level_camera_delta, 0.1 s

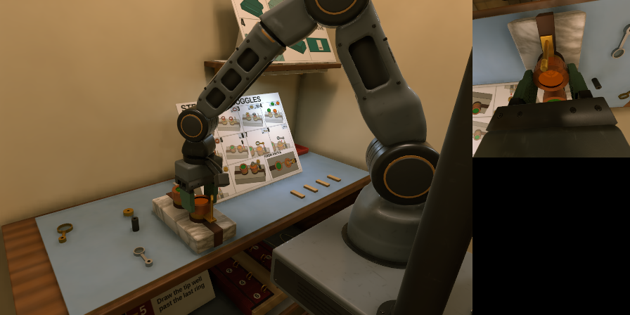R -75 347 612, 0 100 0, -72 0 -69, 54. Base. Camera 1291, 1 36 93, 100 -3 0

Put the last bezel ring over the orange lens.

R502501500500562500488 B500500500
